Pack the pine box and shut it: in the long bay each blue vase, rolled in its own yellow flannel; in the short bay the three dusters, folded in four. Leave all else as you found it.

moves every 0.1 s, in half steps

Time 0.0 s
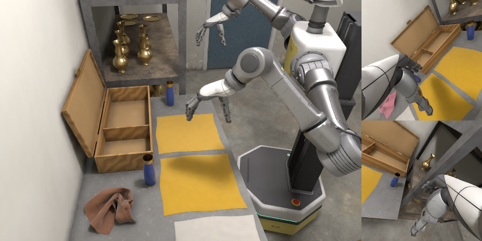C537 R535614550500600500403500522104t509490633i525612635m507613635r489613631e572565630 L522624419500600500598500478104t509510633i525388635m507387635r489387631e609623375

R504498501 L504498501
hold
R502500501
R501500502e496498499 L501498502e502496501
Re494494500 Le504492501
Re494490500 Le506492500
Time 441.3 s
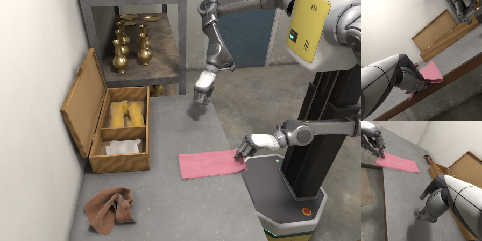C537 R525664493497600493443493418021t514525634i516577635m507547580r489543572e537591603 L555678427445583493582556510000t517456635i518441637m507453571r489456563e690646443

L525468501500498500500t503475489m500500497r500499498
L533468502501498496500t503475489m500499498
L543472505500500494500t503475490m500499498r500499499
L540476506500500492500t503474490m500498499r499498499e533476468
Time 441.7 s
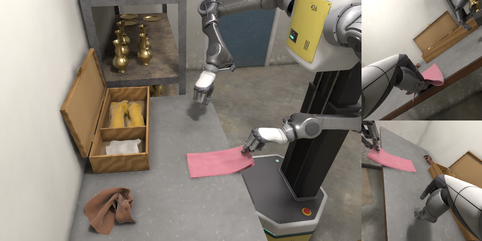C537 R525664493497600493443493418021t514525634i516577635m507547580r489543572e537591603 L562672428447584493584554511000t517457635i518441637m507452568r489455561e696642442

L526476504502500488500t503474490m500499499e518486449
L508472500502500486500t503474490e494500436
L487464496503500484500t503475489e462518426
L470462495504500480500t503475489e432532421
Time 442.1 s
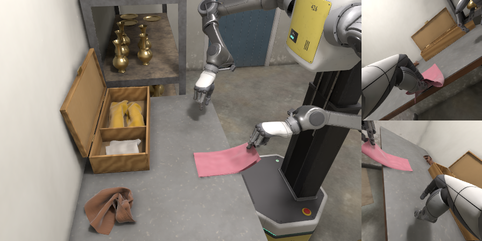C537 R525664493497600493443493418021t514525634i516577635m507547580r489543572e537591602 L564666428455589494589545512000t517457635i518441637m507451568r488453560e695642430

L462468495503500478500t503475489
L459474496503500478500t503474490
L457478495503500476500t503474490
L456482495501500475500t503474490
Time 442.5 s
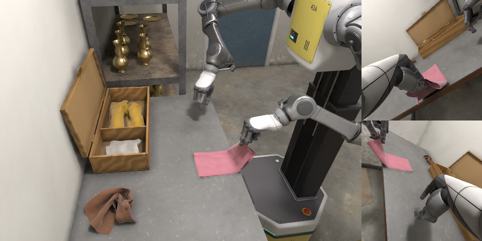C537 R525664493497600493443493418021t514525634i516577635m507547580r489543572e537591602 L557661427469595496594532513000t517457635i518441637m507451568r488453560e675650416

L454486494501500475500t503474489
L452490494503500476500t503474489
L454492494503500476500t503474489
L454496494502500473500t503474489
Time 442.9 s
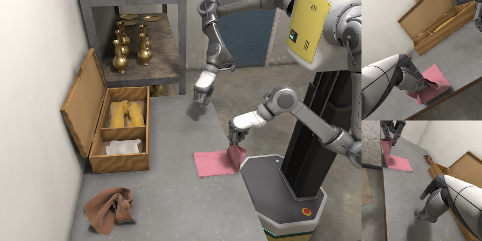C537 R525664493497600493443493418021t514525634i516577635m507547580r489543572e537591603 L546659426488599498598512513000t517457635i518441637m507451568r488453560e650654408

L452502494502500473500t503474489
L451506496504500474500t503474489
L454508494504500474500t503474489
L456510495504500474500t503474489
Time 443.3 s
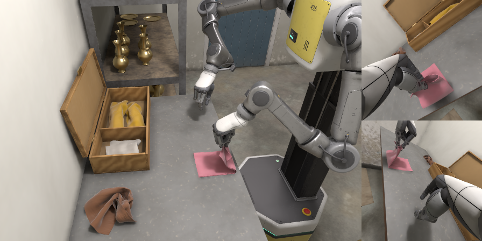C537 R525664493497600493443493418021t514525634i516577635m507547580r489543572e537591603 L536661424509600501599491513000t517457635i518441637m507451568r488453560e628654405

L457514495503500476500t503474490
L461518497503500478500t503474490
L466518496501500482500t503474489
L474516496500500485500t503474489
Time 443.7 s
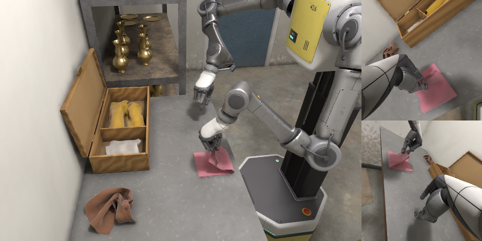C537 R525664493497600493443493418021t514525634i516577635m507547580r489543572e537591603 L528664423526597503596474512000t517457635i518441637m507451568r488453560e614651405

L484512497500500492500t503474489
L492508500501500496500t503474489
Lt503474489
Lt503474489
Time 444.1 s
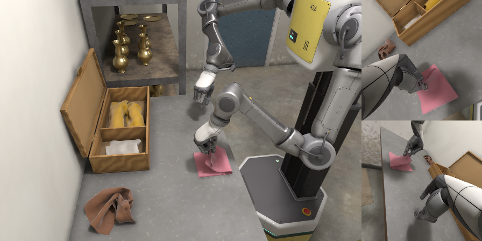C537 R525664493497600493443493418021t514525634i516577635m507547580r489543572e537591603 L526667423531595504594469512000t517457635i518441637m507451568r488453560e610650406

Lt503474489
Lt503474489
Lt503474489
Lt503474489
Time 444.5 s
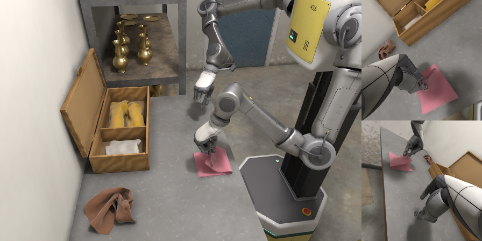C537 R525664493497600493443493418021t514525634i516577635m507547580r489543572e537591603 L526667423530595504594469512000t517457635i518441637m507451568r488453560e610650406

Lt503474489
Lt503474489
Lt503474489
Lt503474489
L500498500t503474489
L494500498t503474489
L488504498501500498500t503474489
L478510497499500496500t503474490
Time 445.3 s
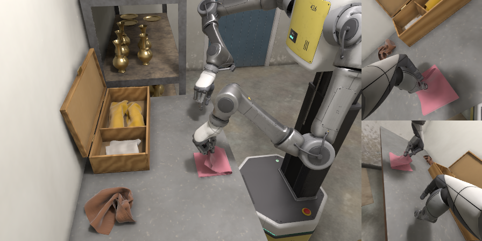C537 R525664493497600493443493418021t514525634i516577635m507547580r489543572e537591603 L525667423530595504594469512000t517457635i518441637m507451568r488453560e609650406

L472514496499500496500t503474490
L472518496t503474489
L474520496501500498500t503474489
L478524497t503474489
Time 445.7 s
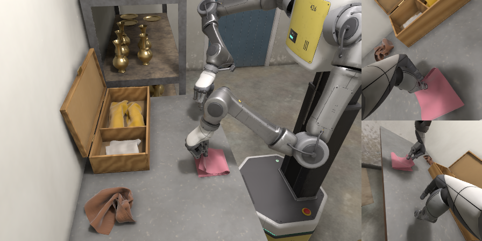C537 R525664493497600493443493418021t514525634i516577635m507547580r489543572e537591603 L518671422534594504593466512000t517457635i518441637m507451568r488453560e604648406

L484526497t503474489
L490520499t503474489
L496512501t503474489
Lt503474489
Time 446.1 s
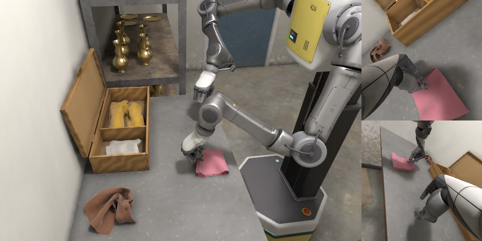C537 R525664493497600493443493418021t514525634i516577635m507547580r489543572e537591603 L515676421534594504593466512000t517457635i518441637m507451568r488453560e603648407

Lt503474489
Lt503474489
Lt503474489
Lt503476490i504526489
Lt501489495i502513495m500501504r501502503
Lt498509498i499492499m500502508r501503507
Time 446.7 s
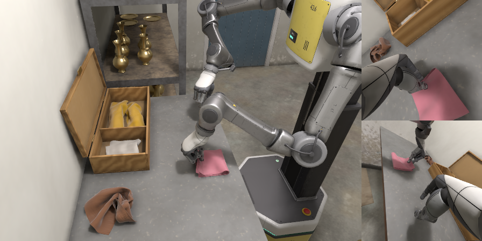C537 R525664493497600493443493418021t514525634i516577635m507547580r489543572e537591603 L515676421534594504593466512000t517457635i518441637m507452568r489453561e603648407

Lt497519499i498482500m500501507r500501508
Lt497522499i498476499m500501508r500502507
Lt498515500i499484499m499500506r500501505
Li500494499m500501504
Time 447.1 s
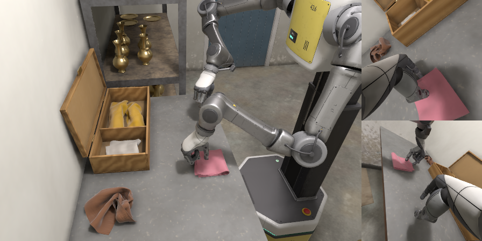C537 R525664493497600493443493418021t514525634i516577635m507547580r489543572e537591603 L515676421534594504593466512024t514477634i516421635m507453578r489457570e603648407

Lt500500501i500501500m500500502
Lt500499500
Lt500499500
L502496501
hold
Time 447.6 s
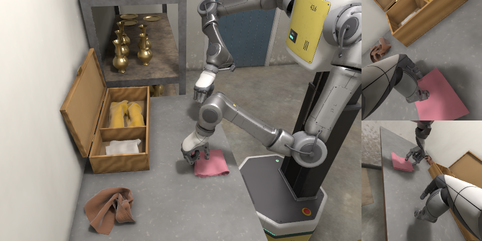C537 R525664493497600493443493418021t514525634i516577635m507547580r489543572e537591603 L515676421534594504593466512024t514477634i516421635m507454580r489457571e603648407

L502494501
L500494500
L498494499
L496496499
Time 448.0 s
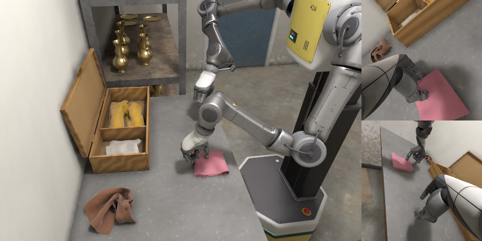C537 R525664493497600493443493418021t514525634i516577635m507547580r489543572e537591603 L515675421534594504593466512024t514477634i516421635m507454580r489457571e603648407

L494496498
L494496500499500504500
L494496500499500510500
L492496500499500516500
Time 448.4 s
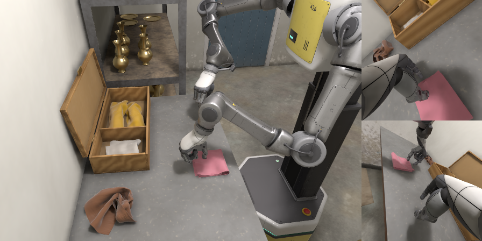C537 R525664493497600493443493418021t514525634i516577635m507547580r489543572e537591603 L513675421529596503595470512024t514477634i516421635m507454580r489457571e603648406

L490494499497500522500
L494490500497500524500
L499488502497500522500
L504484501498500520500
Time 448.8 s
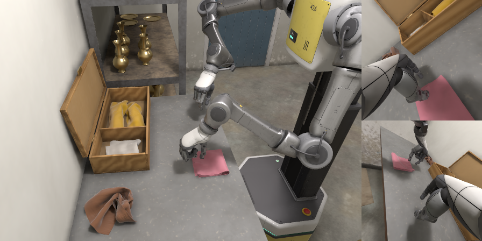C537 R525664493497600493443493418021t514525634i516577635m507547580r489543572e537591603 L511673421513599501598487513024t514477634i516421635m507454580r489457571e608650406

L506478502499500518500
L508472500497500516500
L510470501498500514500
L510470503498500514500
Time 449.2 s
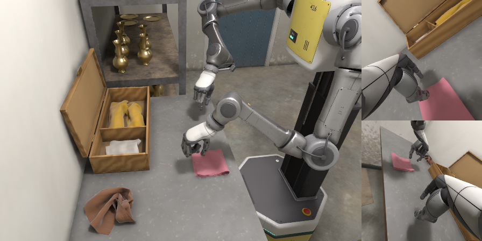C537 R525664493497600493443493418021t514525634i516577635m507547580r489543572e537591603 L512667421502600500599499513024t514477634i516421635m507454580r489457571e614651406

L510472503498500512500
L508480500500500508500
L506488500
hold
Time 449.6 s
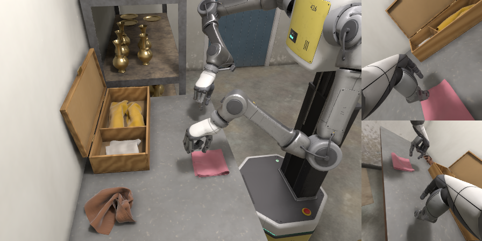C537 R525664493497600493443493418021t514525634i516577635m507547580r489543572e537591603 L513664421496600499599504513024t514477634i516421635m507454580r489457571e616652406

L502496501
hold
hold
L506496502499500502500t500503500i500497500
